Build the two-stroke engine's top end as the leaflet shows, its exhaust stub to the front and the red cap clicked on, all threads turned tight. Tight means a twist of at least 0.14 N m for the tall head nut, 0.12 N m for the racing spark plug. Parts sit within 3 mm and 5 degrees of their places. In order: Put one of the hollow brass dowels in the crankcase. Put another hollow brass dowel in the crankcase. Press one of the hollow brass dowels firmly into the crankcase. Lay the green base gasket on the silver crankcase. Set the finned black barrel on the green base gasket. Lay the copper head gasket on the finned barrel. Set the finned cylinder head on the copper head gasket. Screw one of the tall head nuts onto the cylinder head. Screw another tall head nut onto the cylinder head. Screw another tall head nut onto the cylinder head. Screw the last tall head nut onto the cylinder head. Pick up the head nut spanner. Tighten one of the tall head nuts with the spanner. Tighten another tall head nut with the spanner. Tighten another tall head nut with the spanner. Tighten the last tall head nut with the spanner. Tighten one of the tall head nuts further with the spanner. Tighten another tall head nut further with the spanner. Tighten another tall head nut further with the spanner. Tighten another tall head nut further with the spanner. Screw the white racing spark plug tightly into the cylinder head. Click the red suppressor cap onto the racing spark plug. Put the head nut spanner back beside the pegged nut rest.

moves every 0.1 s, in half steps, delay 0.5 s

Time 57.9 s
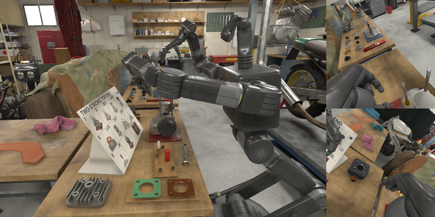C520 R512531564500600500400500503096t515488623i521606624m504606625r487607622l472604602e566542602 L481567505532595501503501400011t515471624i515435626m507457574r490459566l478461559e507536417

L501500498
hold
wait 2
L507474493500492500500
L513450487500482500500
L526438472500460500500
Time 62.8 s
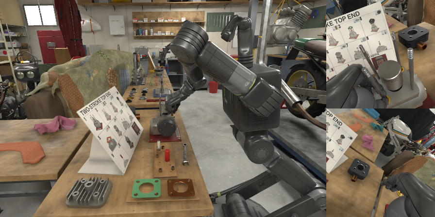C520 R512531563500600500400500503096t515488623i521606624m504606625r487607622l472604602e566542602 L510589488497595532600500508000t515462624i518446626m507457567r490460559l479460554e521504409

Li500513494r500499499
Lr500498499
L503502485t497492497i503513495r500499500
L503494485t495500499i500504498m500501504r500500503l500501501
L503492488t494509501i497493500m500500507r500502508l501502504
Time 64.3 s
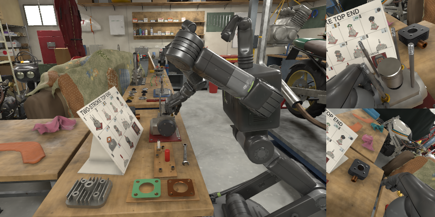C520 R512531563500600500400500503096t515488623i521606624m504606625r487607622l472604602e566542602 L511590488498595532600500508010t514471624i515435625m507457575r490459564l478460557e518509408

hold
hold
hold
Lt500497500i500502500
L502500497t501495500i501505500
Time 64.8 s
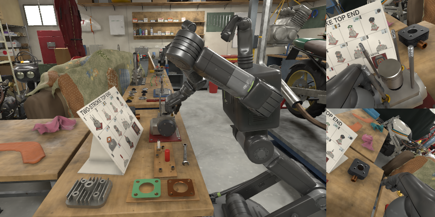C520 R512531563500600500400500503096t515488623i521606624m504606625r487607622l472604602e566542602 L511589488498595532600500508008t515470624i515437625m507457575r490460566l478460559e518508407

Lt501495500
Lt500495500i500505500
Lt500495500i500505500
Lt500495500i501505500
Lt500499499i500502499
Lt500495498i501506498m500500498r500500499l500500499
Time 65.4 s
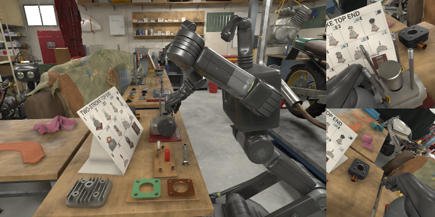C520 R512531564500600500400500503096t515488623i521606624m504606625r487607622l472604602e566542602 L510588488498595532600500508005t515467625i516439625m507457575r490460566l479461559e519507407

Lt500493497i501508497m500500497r500500497l500500497
Lt501493498m500500497
Lm500500497r500500497l501500497
Lm500500497r500500497
Lm500500497r500500497l501499498
hold
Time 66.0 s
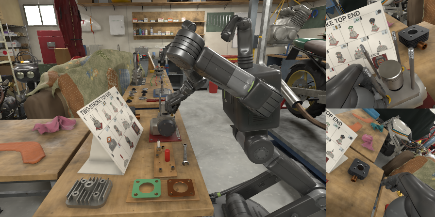C520 R512531564500600500400500503096t515488623i521606624m504606625r487607622l472604602e566542602 L510589488498595532600500508000t515463624i516443626m507457574r490460566l479461559e518508407

Lm500500497r500499498l500499498
hold
L502500497t501490497i502511496m500500497r500499498l500499498
L502504497t501489497i502512496m500500497
L501510498r499499498
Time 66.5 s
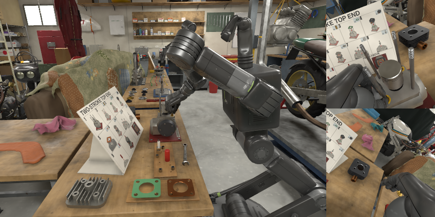C520 R512531564500600500400500503096t515488623i521606624m504606625r487607622l472604602e566542602 L510589488498595532600500508000t515462624i516444626m507456568r490460560l479460554e518508407

L501514498m500499498l500499499
L501516498t502489496
Lr500499499
L503514499t501494498i501507498
Lm500500502r500500501l500501501
hold
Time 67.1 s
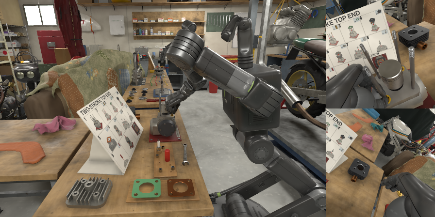C520 R512531563500600500400500503096t515488623i521606624m504606625r487607622l472604602e566542602 L510589488497595532600500508000t515462624i516445626m507456564r490459557l479459552e518508407

Lt500493498m500501503r500500502l500501502
L502518497r500500502
L502522497m500500502l501501502
hold
L501518498r500500501
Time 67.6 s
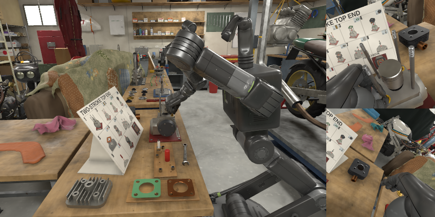C520 R512531563500600500400500503096t515488623i521606624m504606625r487607622l472604602e566543602 L510589488497595532600501508000t516462624i516444626m507455564r490458557l478459552e518508407

Lt500489496i502510496
Lt500488496i502511496m500500499r500500499l500500499
Lt500486496i502513496l500499499
L503506499t500492498i501507498
L503502499t500499500i500501500m500500501r500500501l500500501
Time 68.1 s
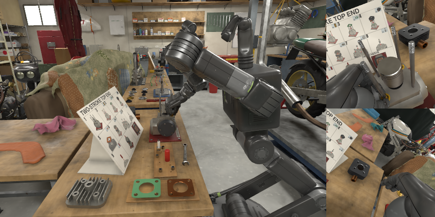C520 R512531564500600500400500503096t515488623i521606624m504606625r487607622l472604602e566543602 L510591488497595532600500508000t516464625i516443626m507456567r490458560l479460554e517510408

L501498498t500501500i500499500m500500501
Lt500502500i500499500
Lt500502500i500498500
Lt500503500i500498500
L502494497t500503500i499496500
L502484497t500502500i499496499e509486501
L501480498t499492499i501508499m499501507r500501506l501501505
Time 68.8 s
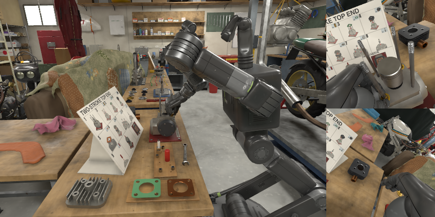C520 R512531564500600500400500503096t515488623i521606624m504606625r487607622l472604602e566543602 L510591488497595532600500508002t516465625i516441626m507456567r490459560l478460554e517509408

L503484499t499492499i501507499
Li501506500
Lt500496500i500501500
L501498498t500499500i500504499
Lt500496498i501507497m500500498r500500498l500500498
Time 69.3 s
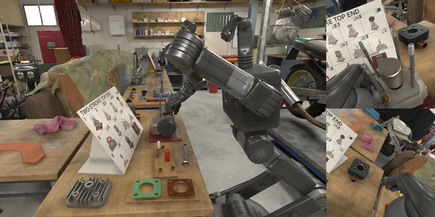C520 R512531564500600500400500503096t515488623i521606624m504606625r487607622l472604602e566542602 L510590488498595532600500508008t516469625i515438626m507456568r490459561l478460555e518509407

Lm500500497r500500497
Lt501494498i501508498m500500497r500500497l500500497
Lm500500497r500500497
Lm500500497r500500497l501500498
Lm500500497l500499498
Lm500500497r500499498
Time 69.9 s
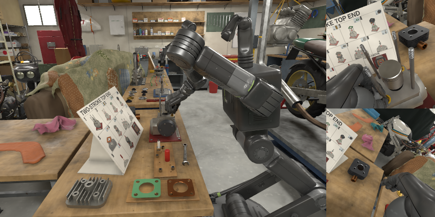C520 R512531564500600500400500503096t515488623i521606624m504606625r487607622l472604602e566542602 L511589488498595532600500508000t515462624i516444626m506457573r490459565l479461558e519507407

Li501508497l500499498
Lt501492498i502509497r500499498
L501502498t501489497i502513496m500499498l500499498
L501508498t502487496i503514495m500500497r500499498l500499498
L502512497m500500497r499499498
L504516498m500499498
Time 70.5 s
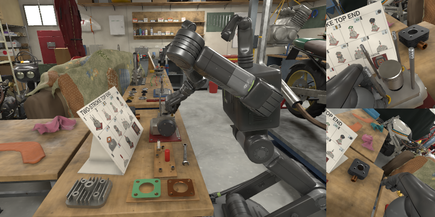C520 R512531564500600500400500503096t515488623i521606624m504606625r487607622l472604602e566542602 L510589488498595532600500508000t515462624i516444626m506456567r490459560l478460554e519507407

L503516499r500499498l500500499
hold
hold
Lt501493498i499508497m500501501r500500501l501500501
Lm500501503r500501503l501501502
L503518499m500501504r500502504l501501503
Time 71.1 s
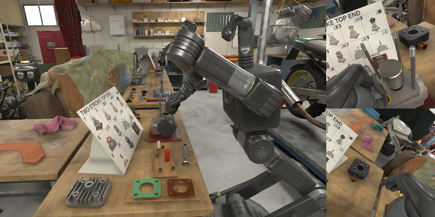C520 R512531563500600500400500503096t515488623i521606624m504606625r487607622l472604602e567542602 L510589488497595532600500508000t515462624i518445626m506456564r490458557l478458552e518508407

L501524498m500501504l500501503
L502524497t501493498r500501502
Lr500500502
hold
Lt502490497i502511497l501500501
Lt502488496i502512496
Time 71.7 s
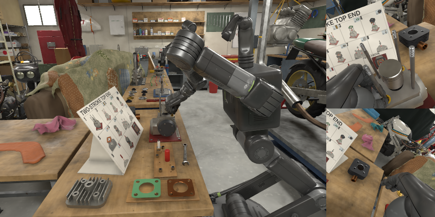C520 R512531564500600500400500503096t515488623i521606624m504606625r487607622l472604602e567542602 L510589488497595532600501508000t515462624i516445626m506456566r490458559l479459553e518508407

L503506502t501494498i501506498
L503502499t500500501i500499500l499500499
L503498499t500501500
L503498499500500500500t501502500i500498500
Lt501502499
Lt501503500i500498500
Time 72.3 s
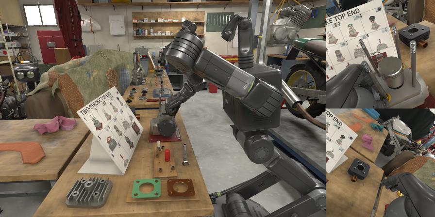C520 R512531563500600500400500503096t515488623i521606624m504606625r487607622l472604602e567542602 L510591487497595532600500508000t514464625i516444626m506457569r490459562l479460556e517509408

L503494492t500507500i499492499m500500502r500501501l501500502
L503486485t500505500i499492499r500500502
L504478473t500501499i499497499m500500502r500500502
L504472462t501504500i500495500m500500502r500500502l500500502e519478458
L506468448t501510500i500491500m500500502r500500502
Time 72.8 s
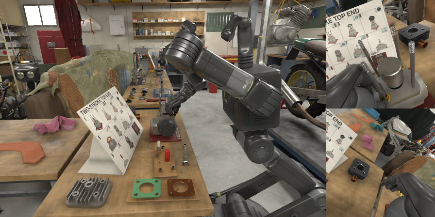C520 R512531564500600500400500503096t515488623i521606624m504606625r487607622l472604602e567542602 L510591488497595532600500508002t514466625i516441626m506457569r490459562l478460555e517509408

L507464437t501515500i500486500m500500502
L506464438t500516500i500485500m500500502r500501501l500500501
L505470447
L504480466
L504490483l501501501
